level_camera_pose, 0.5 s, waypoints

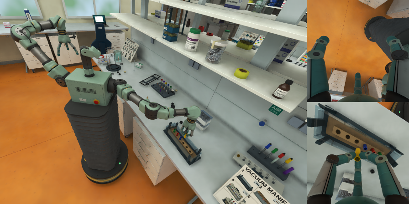R 346 848 659, 3 100 0, -48 2 88, 10, tips 0 -14 146, 11 6 145, -11 6 145. L -703 537 1225, 0 100 0, 100 0 -8, 142, tips 0 82 147, 71 -41 147, -71 -41 147. Base. Camera 1903, 7 64 76, 99 -11 0
R587712415503600500452502588010t500500500i500500500m500500500 L324634556500600500600500492142t500500500i500500500m500500500 B500500500

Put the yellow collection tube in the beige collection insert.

R588721412504600499453502588000t500509495i491494495m508494495
